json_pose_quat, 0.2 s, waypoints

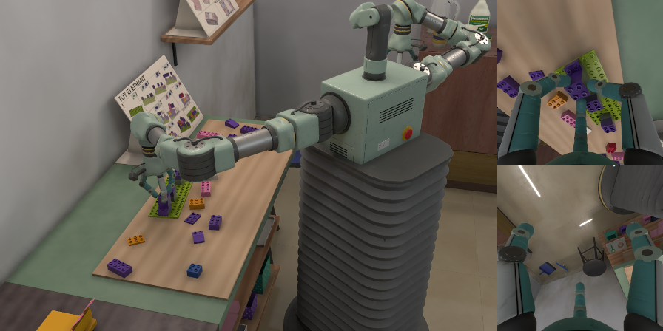R 261 -428 239, 0 0 -100, 37 93 0, 142, tips 0 -82 147, 71 41 147, -71 41 147. L 355 551 75, -5 -6 -100, 72 69 -8, 32, tips 0 21 143, 24 -10 145, -23 -11 145. Base. Camera -964 1225 1056, 68 -52 -52, -62 -78 -3
{"right": {"position": [0.261, -0.428, 0.239], "rotation": [0.002, 0.190, 0.982, -0.001], "gripper": 0.142, "thumb": [0.000, -0.082, 0.147], "index": [0.071, 0.041, 0.147], "middle": [-0.071, 0.041, 0.147]}, "left": {"position": [0.355, 0.551, 0.075], "rotation": [0.014, -0.395, -0.918, 0.036], "gripper": 0.032, "thumb": [0.000, 0.021, 0.143], "index": [0.024, -0.010, 0.145], "middle": [-0.023, -0.011, 0.145]}, "base": [0.000, 0.000, 0.000]}

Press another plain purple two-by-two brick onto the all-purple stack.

{"right": {"rotation": [0.002, 0.190, 0.982, 0.000]}, "left": {"position": [0.355, 0.549, 0.091], "rotation": [0.015, -0.399, -0.916, 0.036], "gripper": 0.059, "thumb": [0.000, 0.037, 0.146], "index": [0.035, -0.020, 0.146], "middle": [-0.033, -0.018, 0.146]}, "base": [0.000, 0.000, 0.001]}
